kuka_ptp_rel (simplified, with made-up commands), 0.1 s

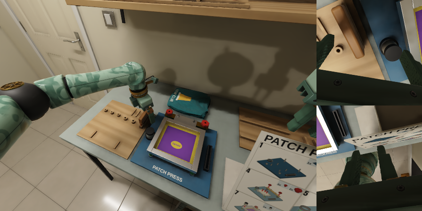R joints 147 74 -112 133 -108 126 -143, 314 -311 324, 0 -1 -100, -39 -92 1, 28. L joints 88 21 -89 80 113 -94 30, 541 65 113, 3 -13 -99, -84 -54 5, 110. Torso joints 332. Base. Camera 150 1 550, 71 1 -71, 2 -100 0

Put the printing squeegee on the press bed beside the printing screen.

L: PTP_REL {A1 -0.37, A2 -0.27, A3 0.66, A4 -1.05, A5 0.37, A6 -0.74, A7 -4.49}
